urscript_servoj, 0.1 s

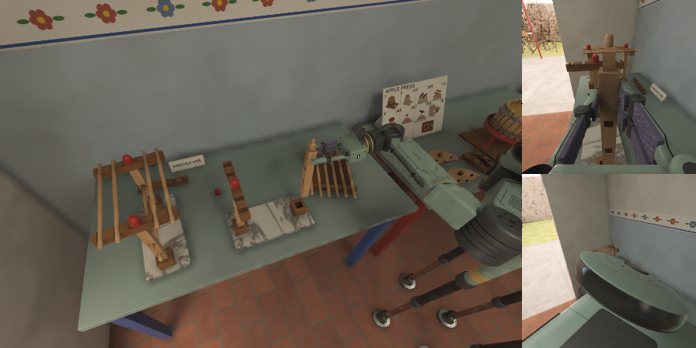R joints -93 107 87 131 155 95 -99, 672 368 1056, 50 85 -17, 86 -51 -1, 25. Torso joints 620. Base. Camera 396 844 1590, 48 -43 -76, -66 -75 0
servoj([-1.6244, 1.8601, 1.5241, 2.2779, 2.7092, 1.6518, -1.7324])
rq_move(201)
set_torso([0.620])
set_base([0.000, 0.000, 0.0000])

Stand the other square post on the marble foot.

servoj([-1.5114, 1.8862, 1.6786, 2.2162, 2.7509, 1.8049, -1.8776])
rq_move(224)
set_base([0.000, 0.000, 0.0001])
